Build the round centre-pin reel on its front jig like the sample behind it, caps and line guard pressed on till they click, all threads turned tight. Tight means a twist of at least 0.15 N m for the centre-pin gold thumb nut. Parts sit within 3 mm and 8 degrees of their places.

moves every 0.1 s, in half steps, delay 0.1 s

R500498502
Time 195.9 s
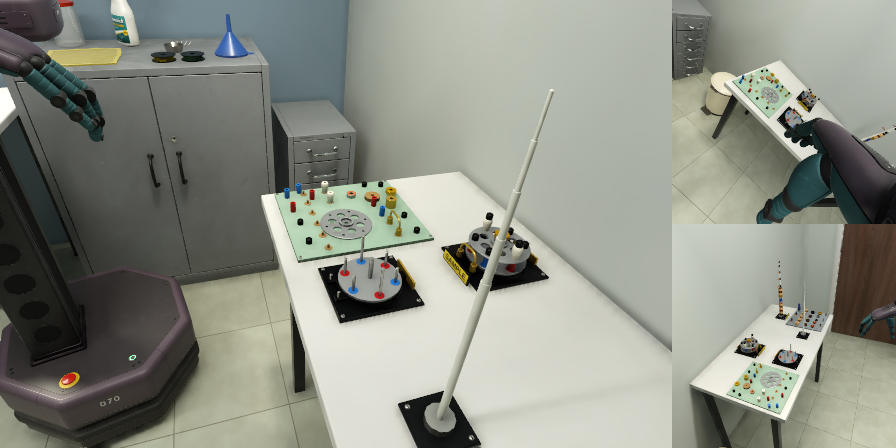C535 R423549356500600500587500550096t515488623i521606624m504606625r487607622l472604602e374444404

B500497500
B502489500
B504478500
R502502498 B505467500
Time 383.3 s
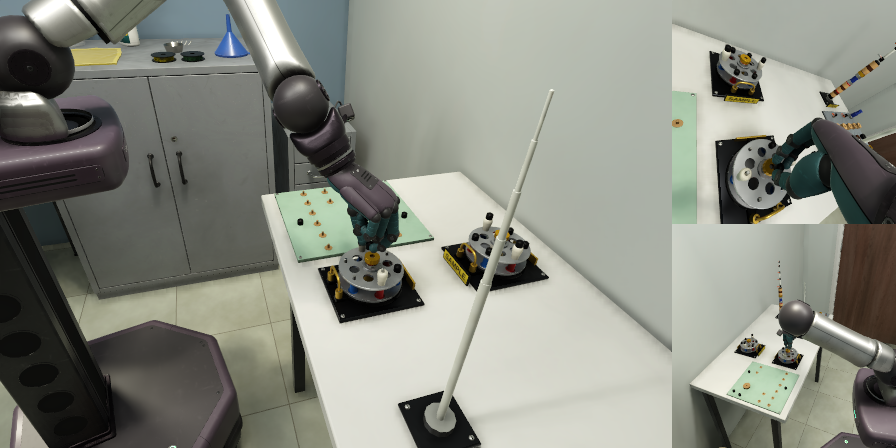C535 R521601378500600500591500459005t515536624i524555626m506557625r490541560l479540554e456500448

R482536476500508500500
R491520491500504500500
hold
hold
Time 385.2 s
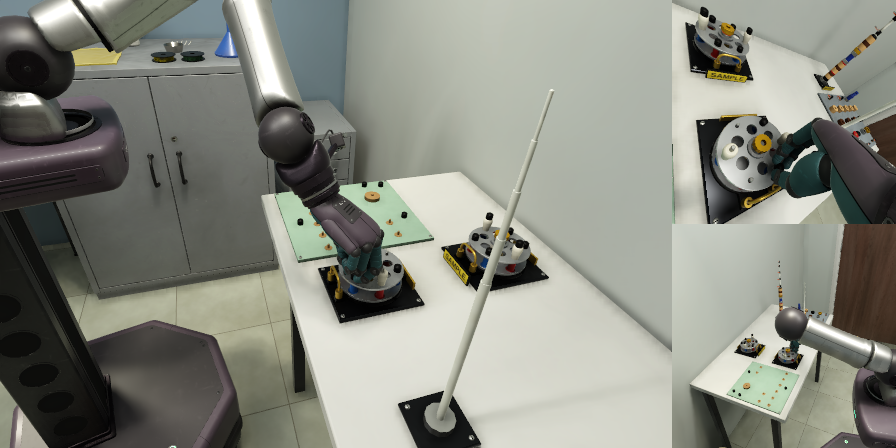C535 R517609372500600500588500453006t516536625i524555626m506557625r490541561l479540554e461507447

Rt500497500i500503500m500503500
Rt500495500i500505500m500505500
Ri500507500m500506500r500500502l500500502
Rt500498500i500504500m500503500r500499503
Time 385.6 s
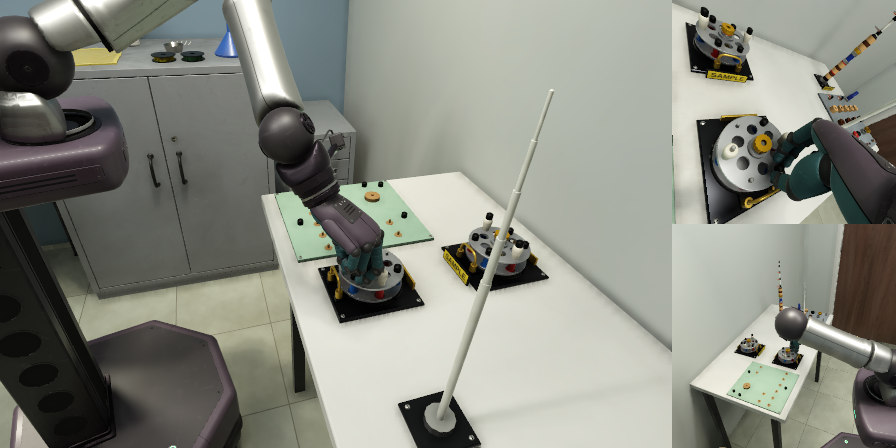C535 R517609372500600500588500453014t516532625i524559626m506561625r490541561l479540554e461507447

Rt500501500
R498496498m500499500r500499503l500500502
R496486498
R494474497t499507500i500494500m500495500r500500502l500499503
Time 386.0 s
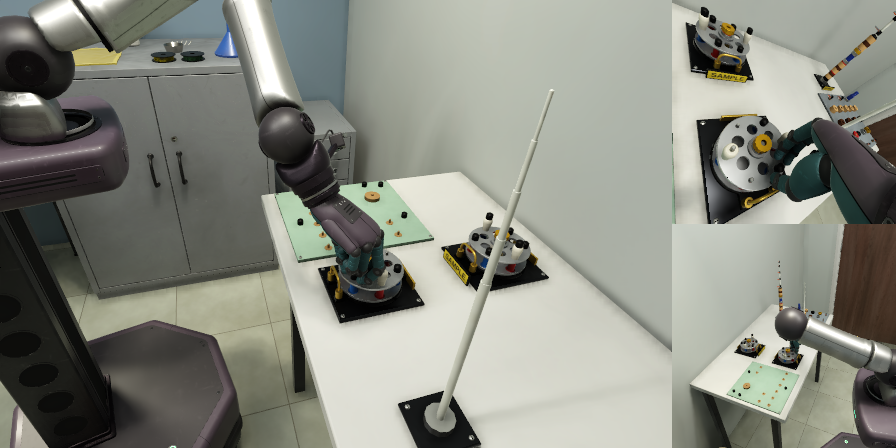C535 R517609372500600500588500453016t516531625i524562626m506562625r491540564l478540557e461507447

R494474499m500495500
R496480500t500507500i500493500m500495500
Rt500507499i500493499m500495499
Ri500494499m500495499
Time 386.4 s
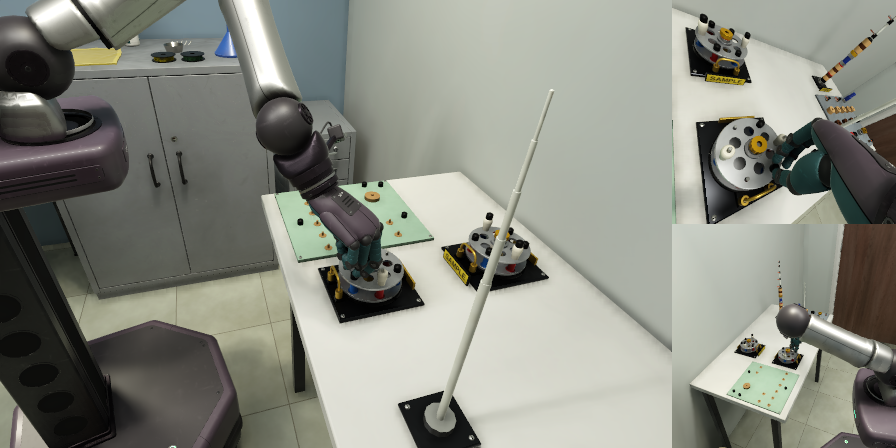C535 R517606372500600500588500453004t515538625i524556626m506558626r490540566l478539560e460504446

R500500500m500495500
R498502500m500496501
R498506500t501505498i499498499m500500499
R498510498t501510497i498496499m500498498r500500498l501500498
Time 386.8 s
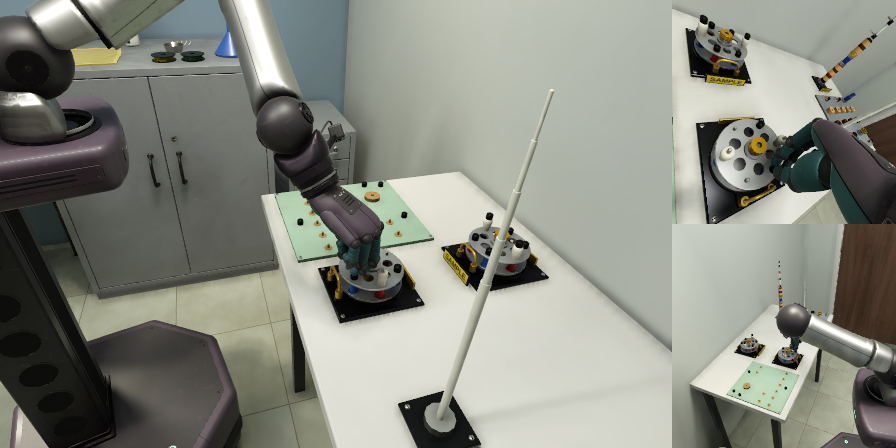C535 R517606372500600500588500453000t515542625i524551625m506552626r490540566l478539560e459503446

R498518500t501508498m500499498r500500497
R496526500t500504499i499497499m500499500l501500497
R494532501t501505499i499496499m500499500r500500497
R494538503t501510497i499494498m500497499r500500497l500500498
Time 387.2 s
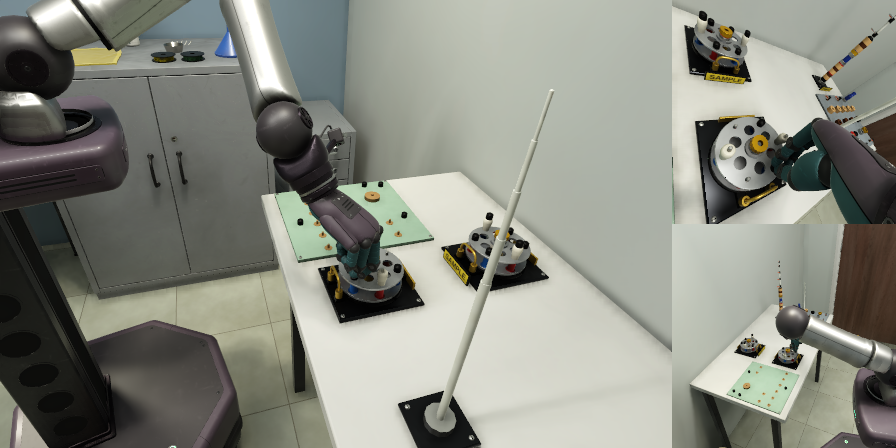C535 R517607371500600500588500453000t515544624i524551626m506552624r491540563l479539557e460505447

R493540505t501511496l500500498
Rr499500497l500500498
Rl500501498
R498536504r500501497l500501498
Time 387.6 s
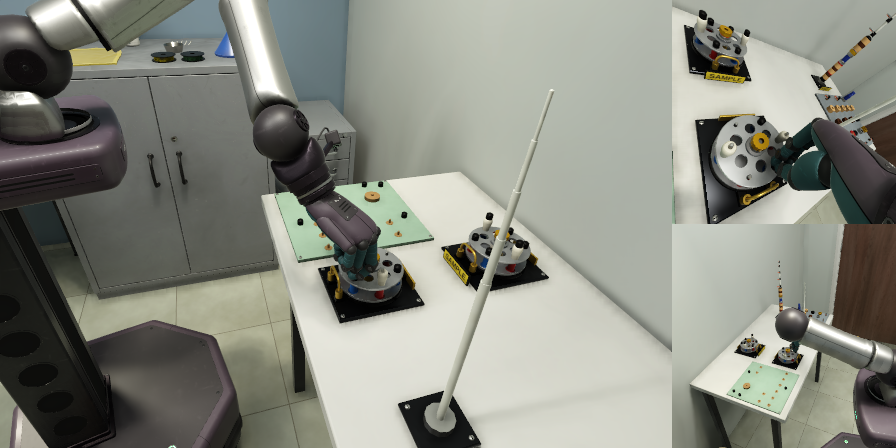C535 R516608372502600500588498453000t515546623i525552626m506552624r490540560l479540554e461507447

hold
Rl500501498
hold
Rr499501499
R498532504
R502512502
R504490502r500502499l500501499
R507470507500494504500
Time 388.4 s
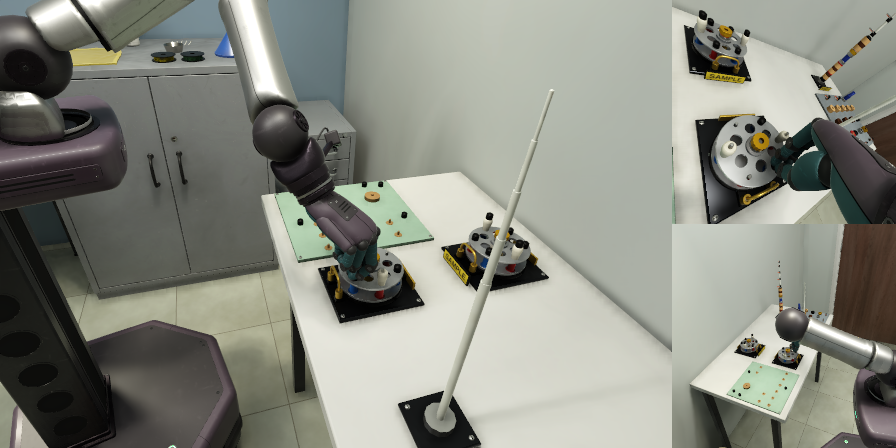C535 R516608372501600500588499453000t515546623i525552626m506553624r490541557l478541552e461507447

R513454517500490502500
R526448548500482500500
R537452580500474500500
R551466609500468500500t501502498i499499498m500500499r500499502l501499502
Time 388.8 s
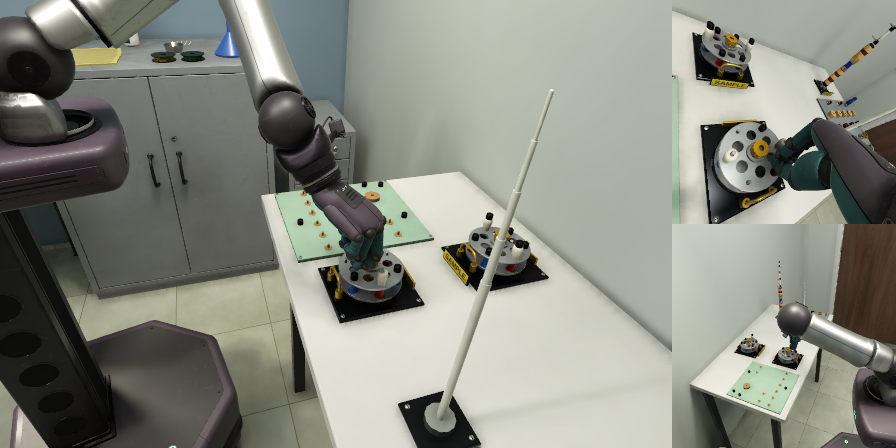C535 R518603374500600500590500457000t515546623i524551626m506552625r490543556l478542551e458501447

R557478624500466500500t500491500i500508500m500507500r500499504e465484535
R561488630500468500500t500484501i500513500m500512501r500497507l501498507e471498538
R562496634502468500500t500484501i500512500r500498507l500498504e477506536
R562504636502468500500t500490501i499507500r500499505
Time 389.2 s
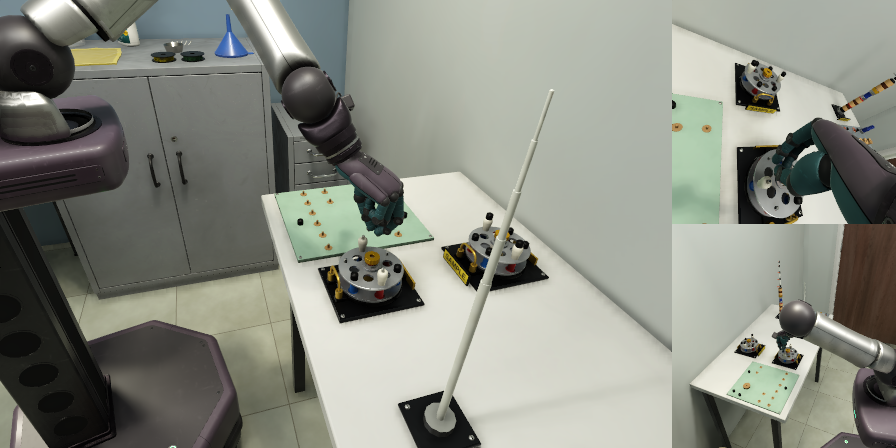C535 R525599389500600500596500471000t515542623i524555625m506556624r490542559l479541553e452497451

R562512634502468498500r500500502l500500502
R563520632500468498500r500500502
R561528630500468498500e504540526
R559542624500468500500l500500501e512552523
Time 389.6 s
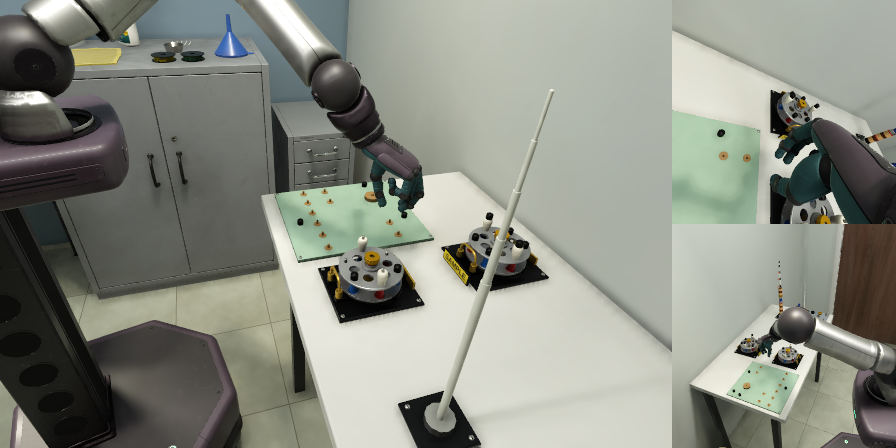C535 R536600413500600500599500490021t515529624i523564625m506565626r490540565l478540558e450500456

R552556611500470500500e519558518
R539562584502474500500e523556510
R523560552502480498500l501499501
R510542523
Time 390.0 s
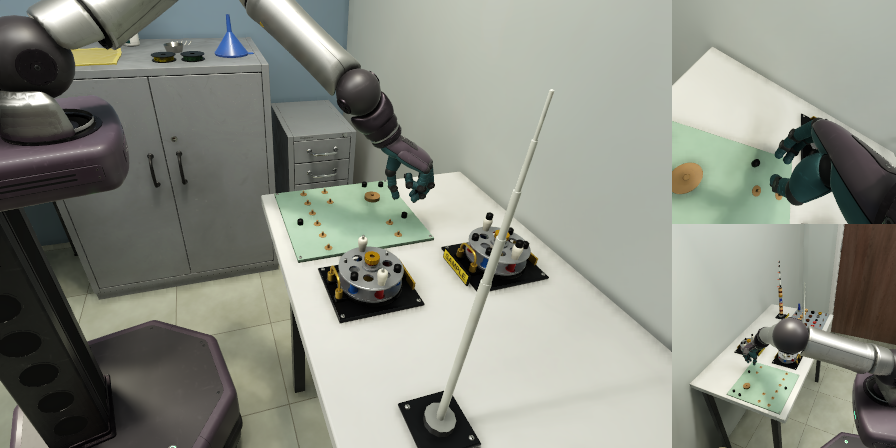C535 R544606429500600499600501504021t515529624i523564625m506565626r490540566l478540559e452508459

hold
hold
R500502500500500500500
hold
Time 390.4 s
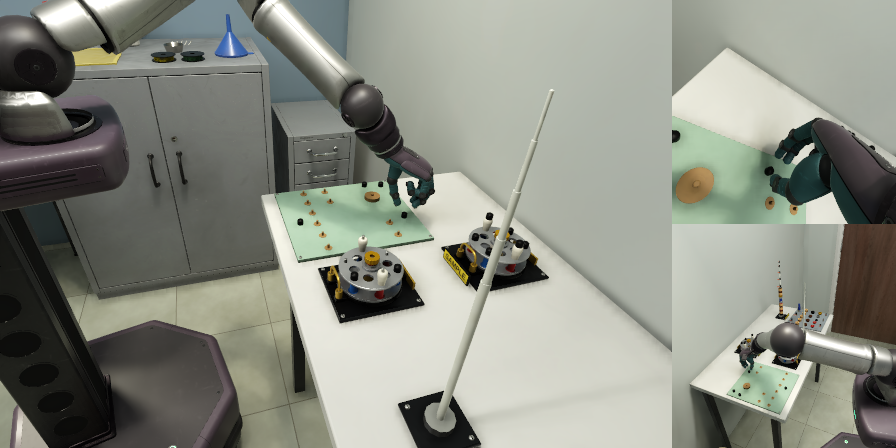C535 R546613434500600500599500511021t515529624i523564625m506565626r490540566l479539560e454511459

hold
hold
R498514498
R496528498
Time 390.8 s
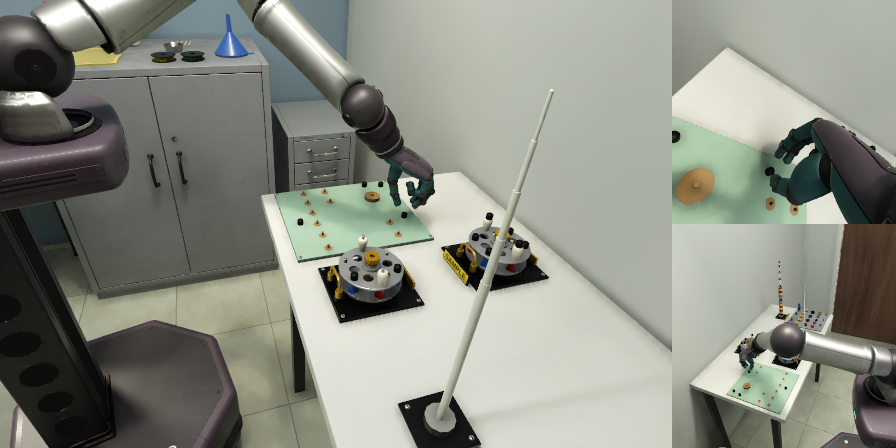C535 R547613434500600500599500511021t515529624i523564625m506565626r490540566l479539560e454512459

R496538498
R498540498
R498530498
hold
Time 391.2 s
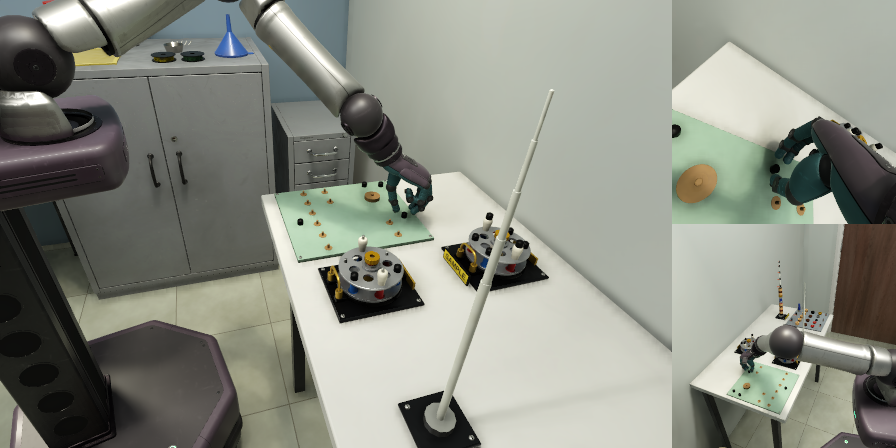C535 R546617434500600500599500511021t515529624i523564625m506565626r490540566l479539560e455514459

hold
Rt500505500i500495500m500494500
hold
Rt500505500i500495500m500494500
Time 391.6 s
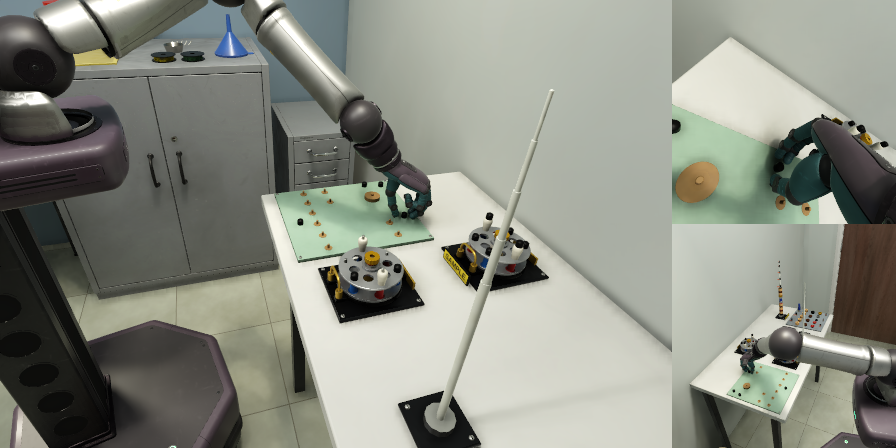C535 R546620434500600500599500511021t515529624i523564625m506565626r490540566l479539560e456516459

Rt500505500i500495500m500494500
Ri500495500m500494500
Rt500505500i500494500m500494500
Rt500500499m500499500
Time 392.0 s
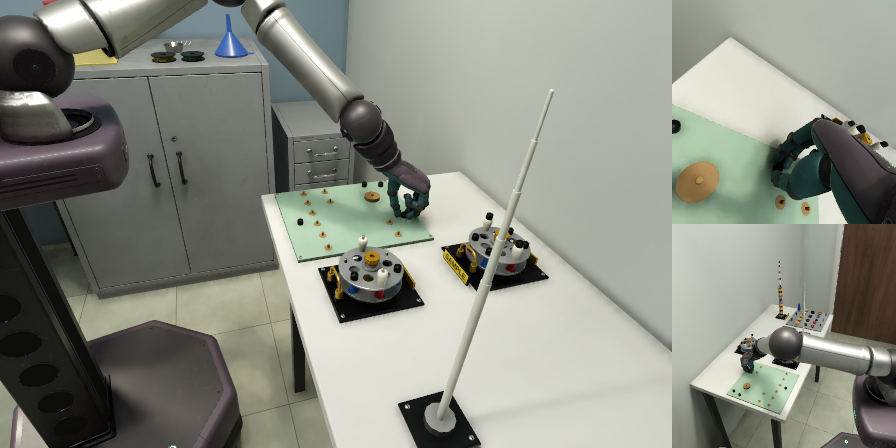C535 R546620434500600500599500511007t515534625i524557626m506556626r490540566l479539560e456516459

Rt500506498i500498499m500497498r500500499l500500499
R498498498t501509497r500500497l500500498
R498478498i499499499m500496498l500500497
R496454496500496500500i499497499r500500497
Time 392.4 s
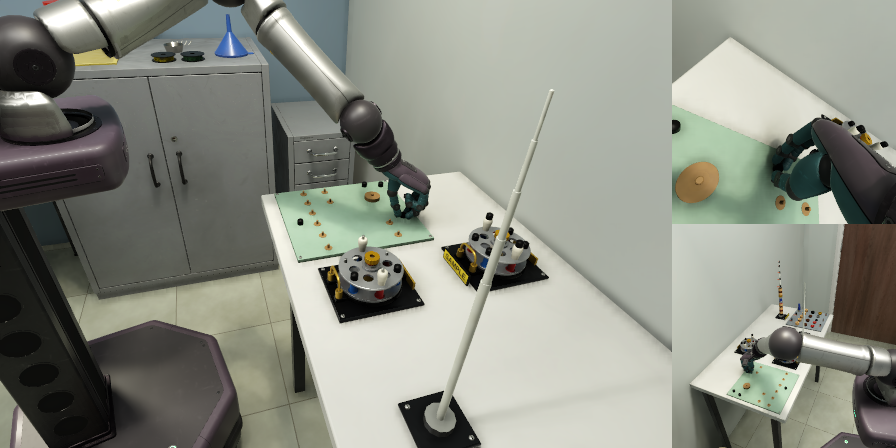C535 R546620434500600500599500511006t515534624i524555626m506555626r490540565l479539559e456516459

R486420479500490500500r500500497l501501497e483448492
R473400460500484500500
R456398432500480500500
R444408411500476500500r500501498l500501499
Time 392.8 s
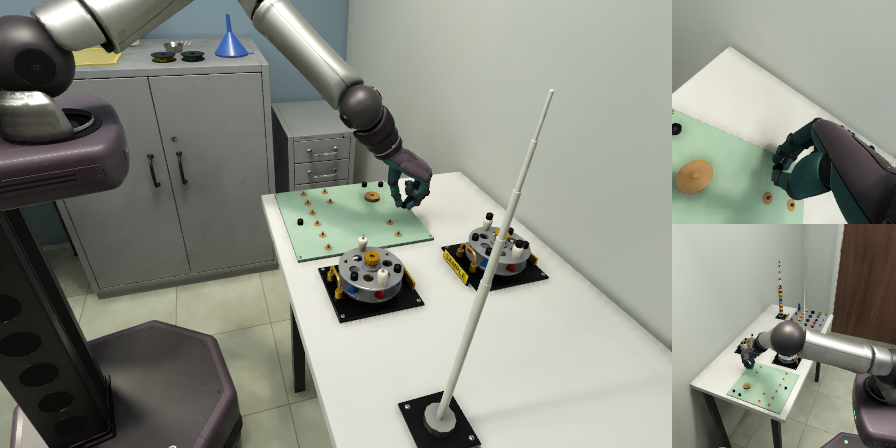C535 R545611432500600500599500515005t515535624i524556626m507555626r490540561l479540555e454509458

R431428392500472500500e499432448
R426446381500470500500e507446440
R421464377502470500500e518460435
R419478372502470500500e526470430
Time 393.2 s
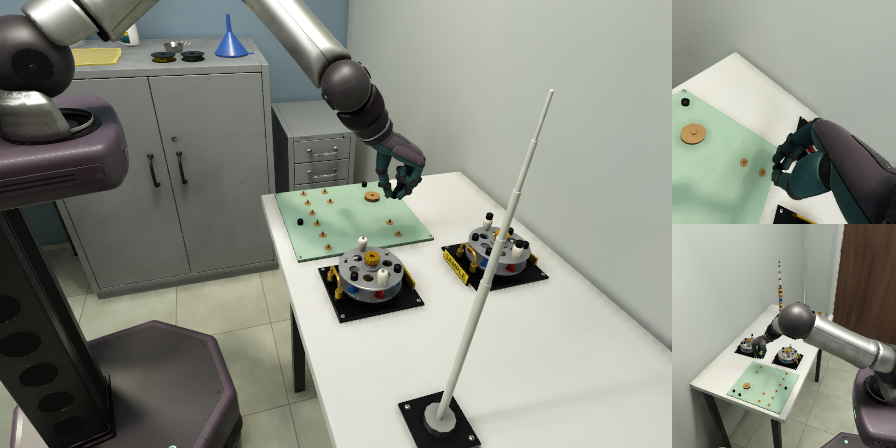C535 R536598417500600500596500528005t515535624i524556626m507555626r490541560l479541554e453498451

R419492372500470500500e537484423
R419506372500470500500e543496419
R422524379500470500500e554514414
R429542389500470502500e558530415
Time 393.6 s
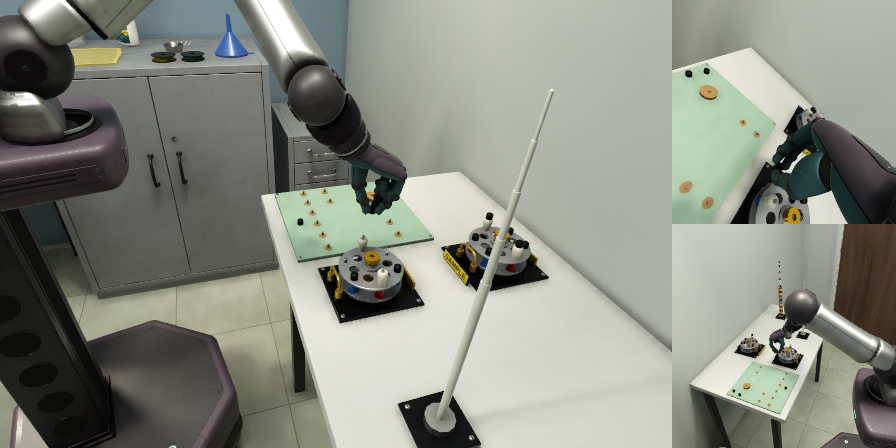C535 R523596397501600500590500543005t515535624i524556626m507555626r490541560l479541554e457494440

R447556417500476502500e554540431
R466558449500482500500e545544450
R482544476
hold
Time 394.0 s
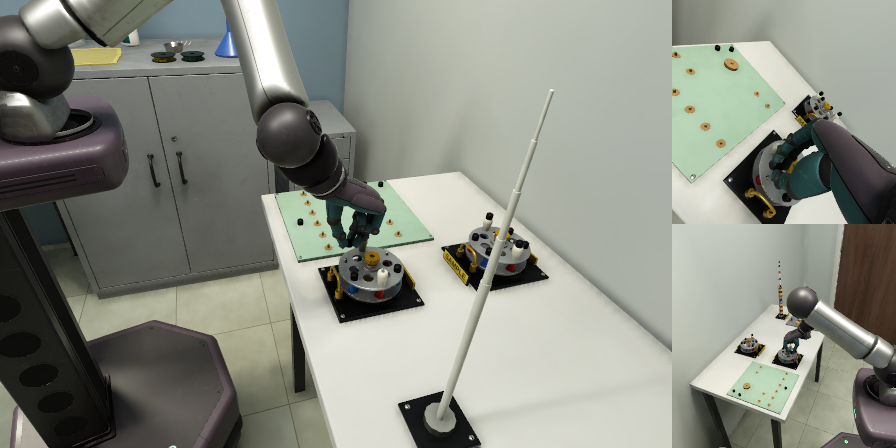C535 R514603383500600500583500555005t515535624i524556626m507555626r490541560l479541554e466499428

R496508496500498500500
hold
hold
hold
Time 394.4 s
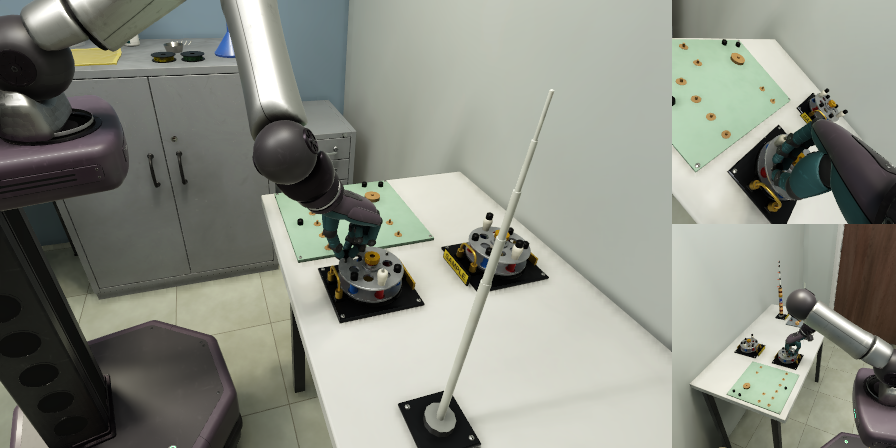C535 R514607382500600500582500557005t515535624i524556626m507555626r490541560l479541554e467501426

hold
R500500502
R502504504
R502508504
R500510502
R498512500
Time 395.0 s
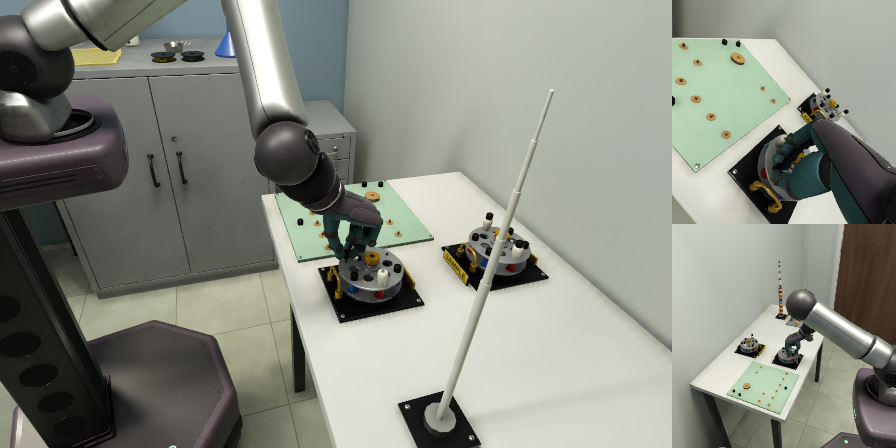C535 R514607382500600500582500557005t515535624i524556626m507555626r490541560l479541554e468501427

R498510500
R498508500
hold
hold
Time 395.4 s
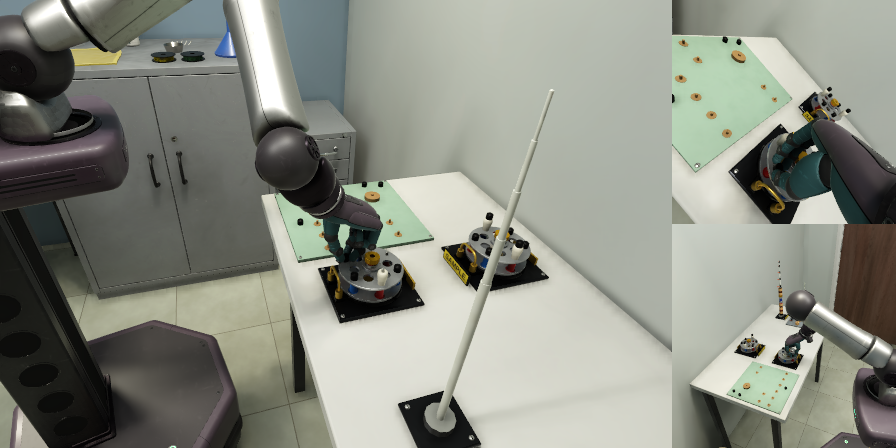C535 R514609382500600500582500557005t515535624i524555626m507555626r490541560l479541554e468502426

hold
Rt501505499m499497499r500501499
Rt500502500i500499500m500499500
Rt500499500i500501500m500501500r500499500
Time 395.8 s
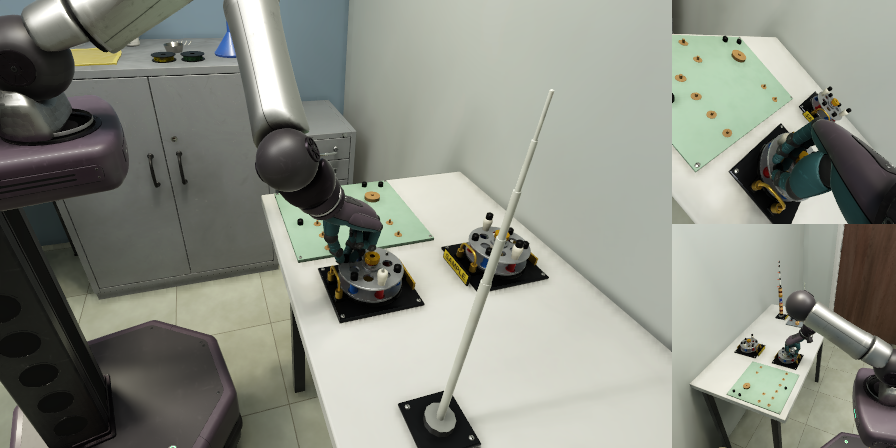C535 R514609382500600500582500557005t515535624i524555626m506555626r490541560l479541554e468503426

Rt500497500i500504500m501504500r500499501
Rt500496500i500505500m500505500
Rm500504500
Rt500500499i500504500m500504500r500500502l500500502
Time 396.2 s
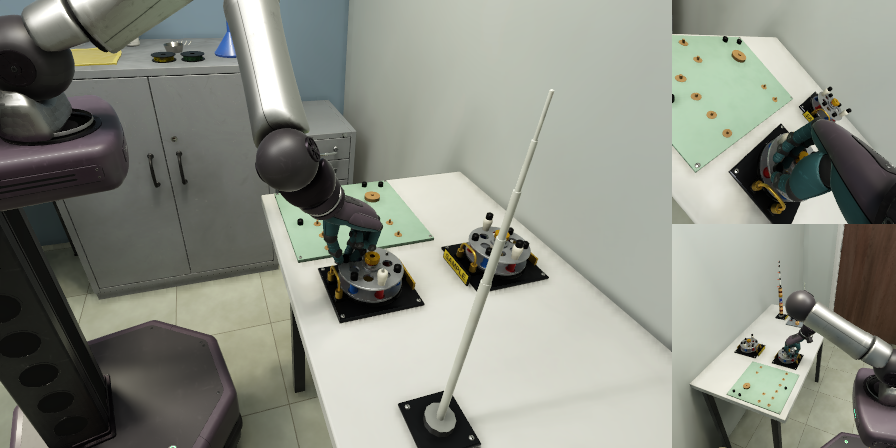C535 R514609382500600500582500557012t515532625i524559626m507558626r491540560l479541554e468503426

Ri500502500r500500503
Rt500501500r499501503
Rr499500503l500500502
R498496500
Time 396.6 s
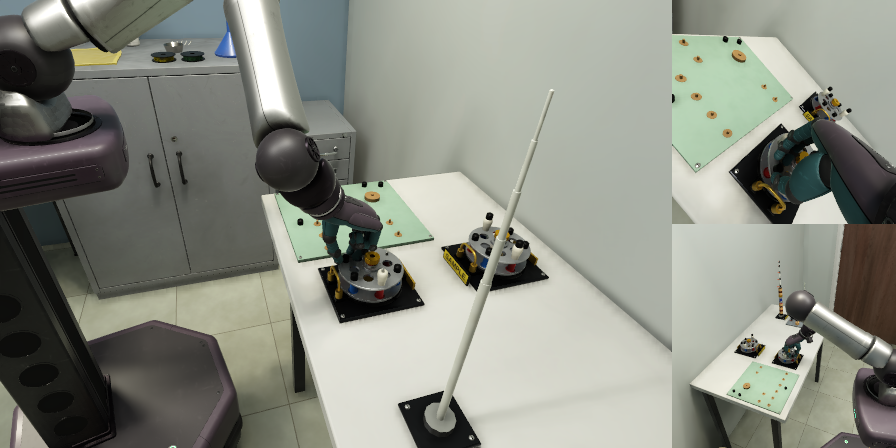C535 R514609382500600500582500557016t515531624i524562626m507562626r490541563l479541556e468503426

R496484498r500500502l500500502
R494474497t500506500i500494500m499494500r500500502l501499502
R494472497
Rt500506499i500493499m500493499
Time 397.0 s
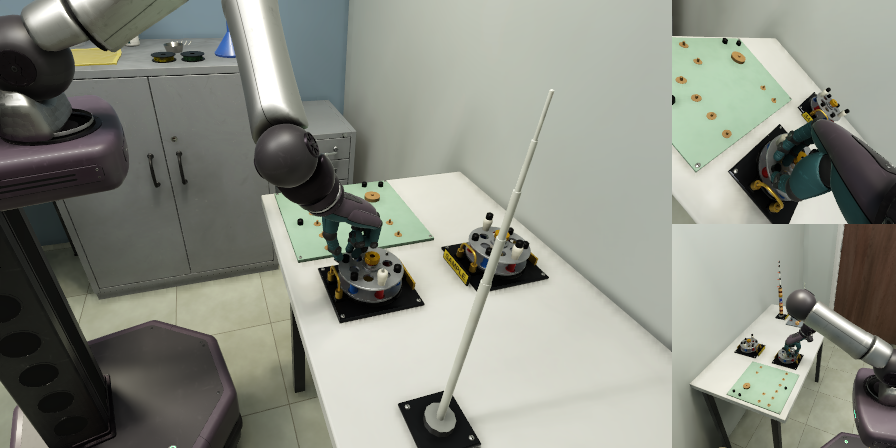C535 R514608382500600500582500557014t515532625i524561626m507561626r490541565l478540558e468501426

Rt500506499i500493499m500494499
R498500500t500505500i500494500m500494500
R498504500m500496500
R498508500t500503500
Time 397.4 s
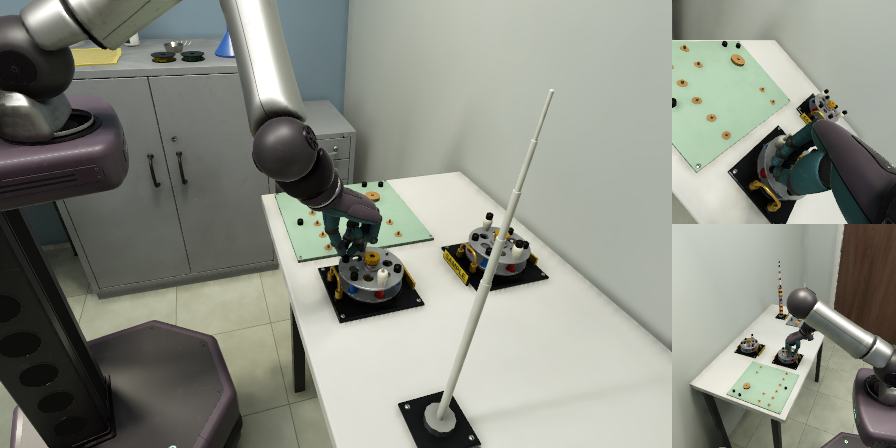C535 R513606382500600500582500557000t515540624i524552626m506552626r490540566l479540559e467500426

R496518498t500504499i499497499m500497499r500500499
R496526498t500507497i499496498m500496498r500500498l500500499
R494534495t500504499i499498499m500499500r500500497l500500498
R490540495t500506498i499498499m500499500l500500498
